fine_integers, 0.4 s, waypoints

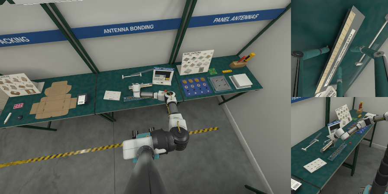R 722 -19 34, 56 -8 -82, 82 -10 57, 73, tips 0 -42 199, 38 22 199, -38 22 199. Base. Camera 39 -15 1161, 41 -6 -91, -16 -99 0
72188,-1899,3450,19702,17452,5375,7318,0,-4208,19922,3773,2186,19924,-3753,2156,19930,0,0,0

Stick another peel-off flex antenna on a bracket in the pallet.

72166,316,3331,19588,17501,5445,7686,0,-4741,19907,3756,2158,19926,-3778,2172,19934,13,-30,2
